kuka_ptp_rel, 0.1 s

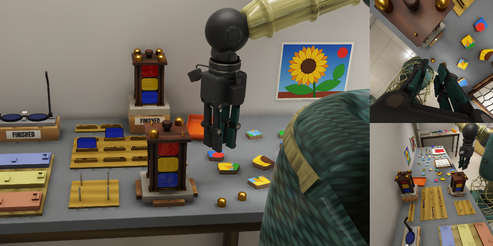R joints 128 17 75 120 122 71 67, 483 124 963, -1 0 -100, 43 -90 0, 25. Torso joints 482. Base. Camera -481 383 1426, 90 -17 -40, -17 -98 3

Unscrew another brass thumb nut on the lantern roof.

PTP_REL {A1 2.48, A2 -1.07, A3 -0.93, A4 -1.63, A5 2.84, A6 -0.57, A7 9.16}
